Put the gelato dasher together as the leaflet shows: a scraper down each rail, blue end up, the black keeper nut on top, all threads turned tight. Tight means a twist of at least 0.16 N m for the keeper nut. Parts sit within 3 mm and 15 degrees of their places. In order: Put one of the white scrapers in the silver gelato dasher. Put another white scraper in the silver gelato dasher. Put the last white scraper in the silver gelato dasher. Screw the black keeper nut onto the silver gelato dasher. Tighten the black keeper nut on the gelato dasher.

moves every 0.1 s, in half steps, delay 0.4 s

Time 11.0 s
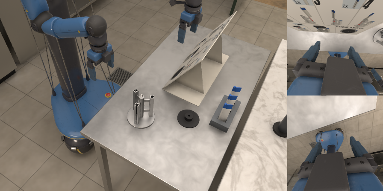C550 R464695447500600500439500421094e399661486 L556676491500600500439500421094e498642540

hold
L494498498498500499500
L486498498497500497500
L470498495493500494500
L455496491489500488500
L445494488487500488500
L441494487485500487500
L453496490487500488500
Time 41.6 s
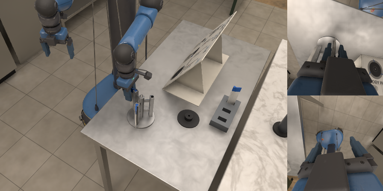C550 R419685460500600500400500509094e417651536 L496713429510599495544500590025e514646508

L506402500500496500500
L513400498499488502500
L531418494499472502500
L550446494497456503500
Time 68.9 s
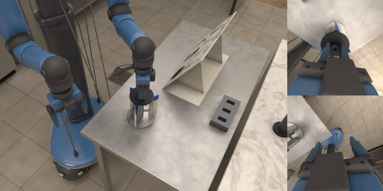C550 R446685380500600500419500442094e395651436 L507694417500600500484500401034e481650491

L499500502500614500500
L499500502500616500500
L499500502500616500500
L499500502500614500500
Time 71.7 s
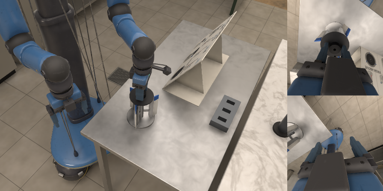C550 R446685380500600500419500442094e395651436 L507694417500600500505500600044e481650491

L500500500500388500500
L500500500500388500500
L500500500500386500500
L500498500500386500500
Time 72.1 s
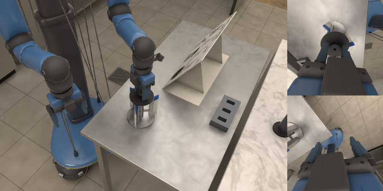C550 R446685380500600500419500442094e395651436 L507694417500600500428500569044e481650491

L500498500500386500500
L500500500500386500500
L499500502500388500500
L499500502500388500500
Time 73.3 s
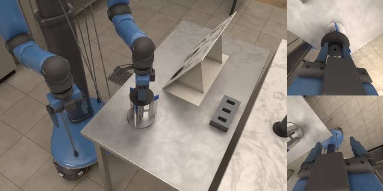C550 R446685380500600500419500442094e395651436 L507694417500600500524500403044e481650491

L500498500498402499500
L500500500498420499460
L500500500500452500460
L499500502500484500460
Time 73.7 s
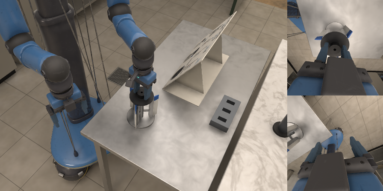C550 R446685380500600500419500442094e395651436 L507694417500600501589500455044e481650491

L500498500500498500500
L500500500500500500460
hold
hold
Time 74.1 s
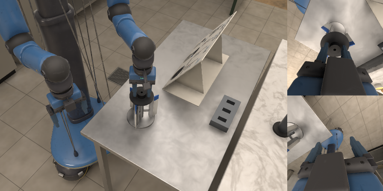C550 R446685380500600500419500442094e395651436 L507694417500600500600500502044e481650491

hold
L500498500500534500500
L500498500500570500500
L500498500500594500500
L500498500500606500500
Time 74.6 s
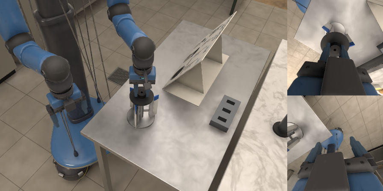C550 R446685380500600500419500442094e395651436 L507694417500600500600500502033e481650491

L500498500500610500500
L498498499500612500500
L498498499500614500500
L498498499500614500500
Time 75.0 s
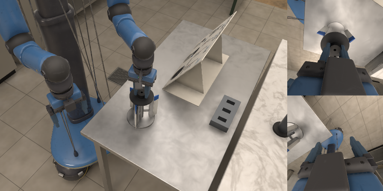C550 R446685380500600500419500442094e395651436 L507694417500600500586500450033e481650491

L498498499500614500500
L498498501500614500500
L499500502500614500500
L499500502500614500500
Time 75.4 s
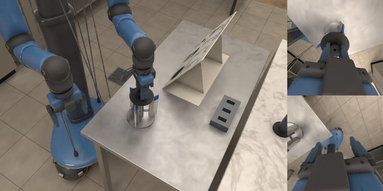C550 R446685380500600500419500442094e395651436 L507694417500600500519500402033e481650491

L499500502501612498500
L499500502501612498500
L499500502500614500500
L499500502501614498500
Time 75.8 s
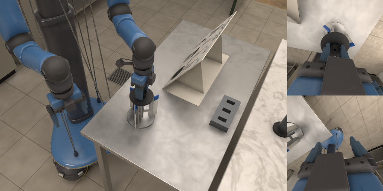C550 R446685380500600500419500442094e395651436 L507694417500600500437500422033e481650491

L501500502501614498500
L501500502501614498500
L501500502501614498500
L501500502501614498500
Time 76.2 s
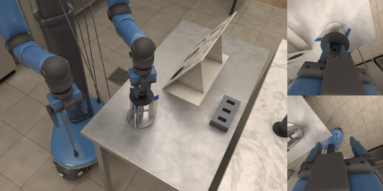C550 R446685380500600500419500442094e395651436 L507694417500600500400500496033e481650491

L501500502501614498500
L501500502500614500500
L502500501500612500500
L502500501500612500500
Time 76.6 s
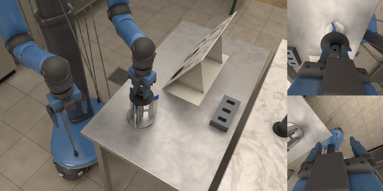C550 R446685380500600500419500442094e395651436 L507694417500600500432500573033e481650491

L502500501500614500500
L502500501500610500500
L502500501500598500500
L502500501500582500511
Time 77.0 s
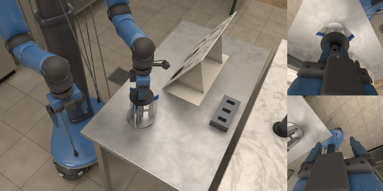C550 R446685380500600500419500442094e395651436 L507694417500600500511500599033e481650491

L502500501500548500500
hold
hold
hold
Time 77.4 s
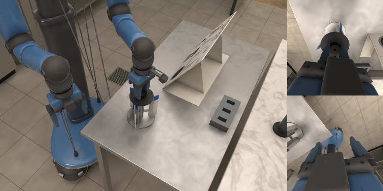C550 R446685380500600500419500442094e395651436 L507694417500600500578500563033e481650491

hold
L500498500500494500500
L498498499498468499500
L498500499498436499500
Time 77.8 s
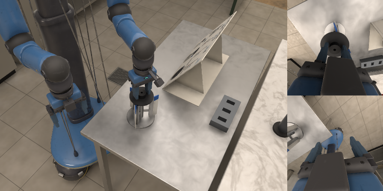C550 R446685380500600500419500442094e395651436 L507694417500600500586500552044e481650491

L500500500500410500500
L500500500500392500500
L500500500500386500500
L500500500500388500500
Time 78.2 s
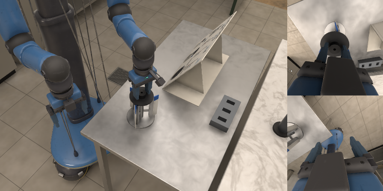C550 R446685380500600500419500442094e395651436 L507694417500600500576500565044e481650491

L500498500500388500500
L500498500500386500500
L500500500500386500500
L499500502500388500500
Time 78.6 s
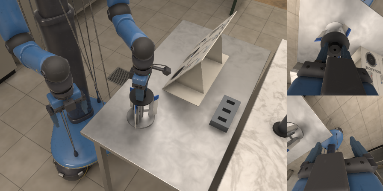C550 R446685380500600500419500442094e395651436 L507694417500600500505500600044e481650491

L499500502500386500500
L500500500500386500500
L500500500500386500500
L500498500500388500500
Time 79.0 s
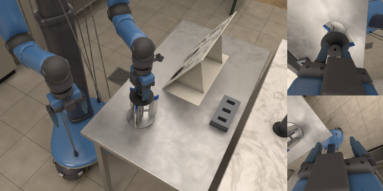C550 R446685380500600500419500442094e395651436 L507694417500600500428500569044e481650491

L500498500500388500500
L500500500498386499500
L500500500498386499500
L499500502499388502500
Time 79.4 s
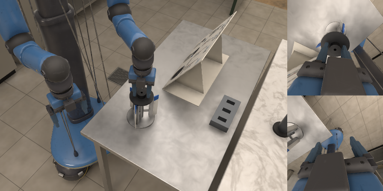C550 R446685380500600500419500442094e395651436 L507694417500600500400500491044e481650491

L500498500499388502500
L500500500500386500500
L500500500500386500500
L500500500500386500500
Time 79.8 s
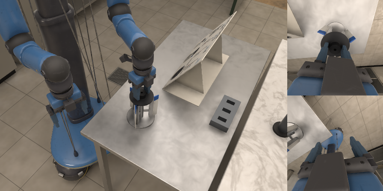C550 R446685380500600500419500442094e395651436 L507694417500600500442500419044e481650491

L500498500500386500500
L500498500500388500500
L499500502500388500500
L499500502500388500500
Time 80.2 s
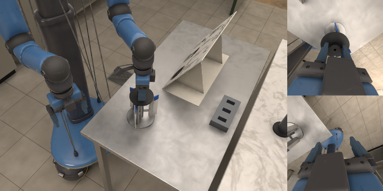C550 R446685380500600500419500442094e395651436 L507694417500600500524500403044e481650491

L500500500500400500500
L500500500500420500460
L500500500500454500460
L500500500500484500460
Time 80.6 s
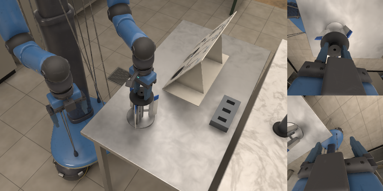C550 R446685380500600500419500442094e395651436 L507694417500600500589500454044e481650491

L498498499500498500463
L500498500
hold
hold
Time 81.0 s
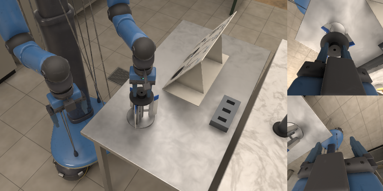C550 R446685380500600500419500442094e395651436 L507694417500600500600500502034e481650491

hold
hold
hold
hold
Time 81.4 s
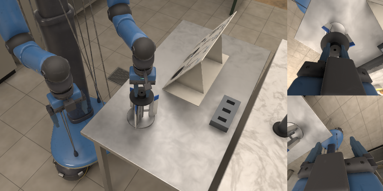C550 R446685380500600500419500442094e395651436 L507694417500600500600500502033e481650491

hold
L498498499500534500500
L498498499500568500500
L498498499500592500500
L498498499500606500500
L498498499500612500500
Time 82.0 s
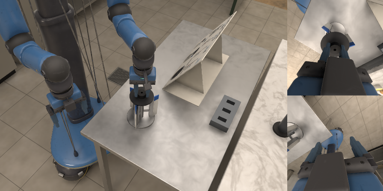C550 R446685380500600500419500442094e395651436 L507694417500600500600500498033e481650491

L498498499500614500500
L498498499500614500500
L498498499500612500500
L500498500500614500500
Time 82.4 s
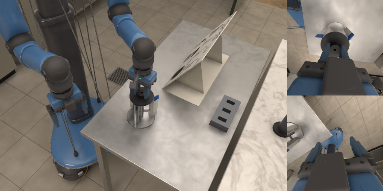C550 R447685380500600500419500442094e395651436 L507694417500600500574500433033e481650491

L500498500500614500500
L500498500500614500500
L500498500500614500500
L500498500500612500500
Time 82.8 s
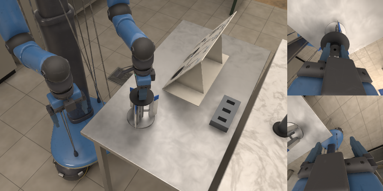C550 R446685380500600500419500442094e395651436 L507694417500600500497500400032e481650491

L500498500500612500500
L500498500502614501500
L500498500502614501500
L500498500500612500500
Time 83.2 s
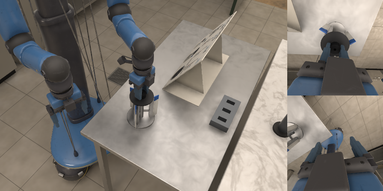C550 R446685380500600500419500442094e395651436 L507694417500600500422500437032e481650491

L498498499500612500500
L498498499501614498500
L498498499501614498500
L500498500500614500500
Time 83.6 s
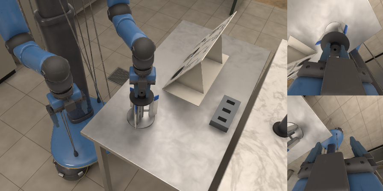C550 R446685380500600500419500442094e395651436 L507694417500600500402500518032e481650491

L499498502501614498500
L498498501501612498500
L499498502501612498500
L499498502500614500500
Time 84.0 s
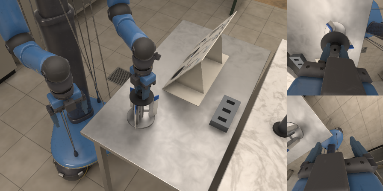C550 R447685380500600500419500442094e395651436 L507694417500600500449500586032e481650491

L499498502500612500500
L498498501501598498500
L499498502500580500512
L499498502500548500500
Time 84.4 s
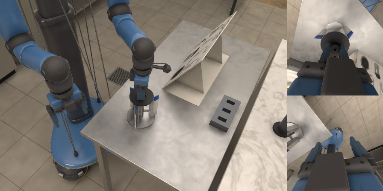C550 R446685380500600500419500442094e395651436 L507694417500600500532500595032e481650491

hold
hold
L500500500500500500500
hold
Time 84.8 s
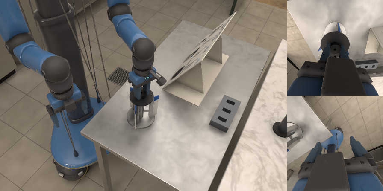C550 R446685380500600500419500442094e395651436 L507694417500600500584500554032e481650491

L500500500500494500500
L500498500500470500500
L500498500500442500500
L500500500500418500500
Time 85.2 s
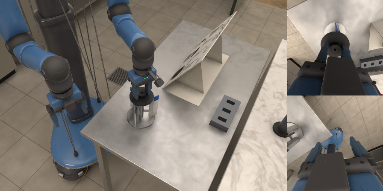C550 R446685380500600500419500442094e395651436 L507694417500600500586500552044e481650491

L500500500500404500500
L500500500500398500500
L500500500500398500500
L499500502500398500500
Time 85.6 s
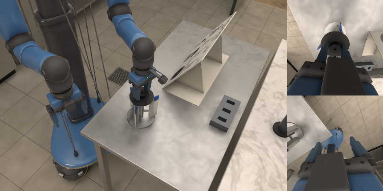C550 R446685380500600500419500442094e395651436 L507694417500600500559500581044e481650491

L499498502500398500500
L500498500500398500500
L500500500500400500500
L500500500500412500500
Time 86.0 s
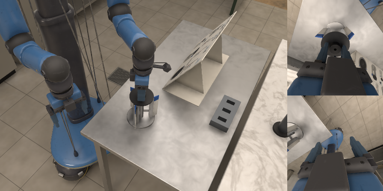C550 R446685380500600500419500442094e395651436 L507694417500600500485500599044e481650491

L500500500500428500460
L500500500500458500460
L498500499500486500460
hold
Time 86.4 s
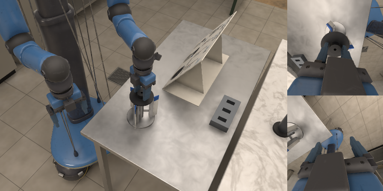C550 R446685380500600500419500442094e395651436 L507694417500600500423500564044e481650491

L500498500500500500490
L500498500500500500490
L500498500500500500490
hold
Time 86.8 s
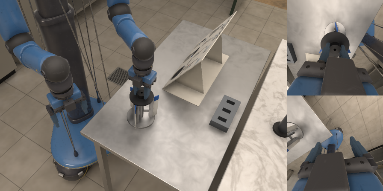C550 R446685380500600500419500442094e395651436 L507694417500600500412500548034e481650491

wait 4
L500502500500520500500
L500508500500554500500
L500512500500576500500
L500516500500582500500
L500518500500582500500
